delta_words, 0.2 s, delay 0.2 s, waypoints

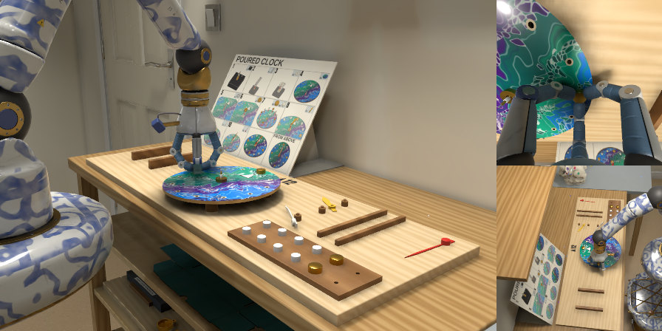R -113 314 1039, 0 100 0, -11 0 99, 14, tips 0 -15 131, 14 7 132, -13 8 131. Base. Camera 355, 0 28 96, 100 1 0

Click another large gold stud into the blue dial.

R down 3 near 1 tipleft 1 close 14t500514490i479488482m519488482 B500500500
